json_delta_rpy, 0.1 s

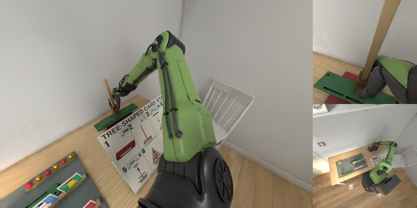R 586 -391 129, 8 33 -94, 97 -24 -1, 52, tips 15 13 124, 24 80 126, 6 80 125, -10 40 66. Base. Head -60 39. Camera 93 -75 571, 39 -68 -63, -87 -50 0

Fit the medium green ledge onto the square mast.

{"arm": {"position": {"x": -1.3, "y": -5.4, "z": 7.0}, "rotation": {"roll": 1.0, "pitch": -0.6, "yaw": 0.5}}}
